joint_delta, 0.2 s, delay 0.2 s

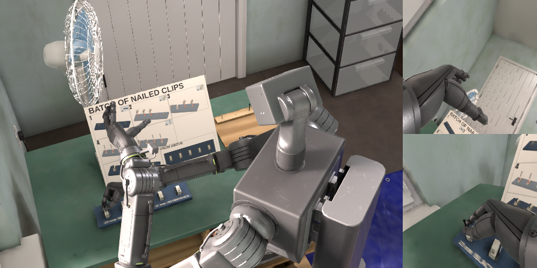R joints 38 6 -55 65 3 -35 97, 632 67 71, 25 68 -69, 94 -34 0, 0, tips 13 31 104, 14 45 106, 5 37 61, -8 34 54, -18 33 49. L joints 40 32 -25 136 29 -47 100, 482 37 526, 28 -96 -5, -89 -24 -38, 81, tips 13 10 103, 18 -89 104, 3 -89 105, -11 -90 102, -24 -88 86. Torso joints 760. Base. Camera -256 835 1550, 38 -58 -72, -86 -51 -4

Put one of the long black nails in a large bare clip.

R500502500500502502499500t500501499i500498499m500500501r500500500l500500500 B500500500
